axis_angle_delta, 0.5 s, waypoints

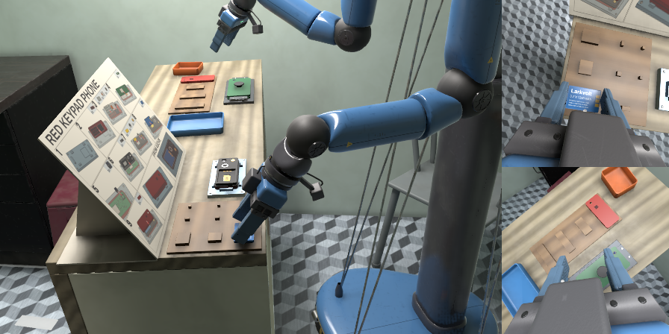R 424 -524 170, 42 -38 -82, -67 -74 0, 60. L 513 231 33, 56 -12 -82, -21 -98 0, 55. Base. Camera 608 967 592, -14 -85 -50, -98 20 -6

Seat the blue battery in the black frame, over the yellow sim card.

left position: 0.0 -1.8 3.2; rotation: 0.45 -0.89 -0.10 0.1; gripper: 5.3
base: 0.0 0.0 0.0
